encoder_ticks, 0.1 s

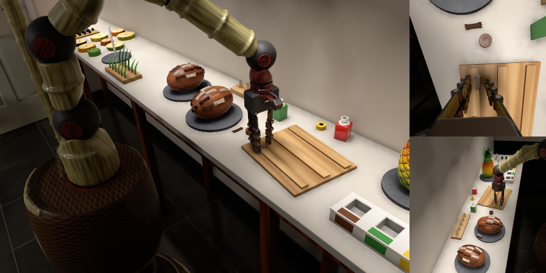R joints 20 2 42 88 0 48 -110, 529 -182 890, 0 0 -100, 100 0 0, 34. Torso joints 126. Base. Camera 40 -921 1510, 31 77 -55, 89 -44 -11
2278,2065,2528,3049,2050,2595,791,34,126,0,0,2048

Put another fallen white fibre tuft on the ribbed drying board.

2275,2075,2525,3039,2050,2599,794,34,126,0,0,2048
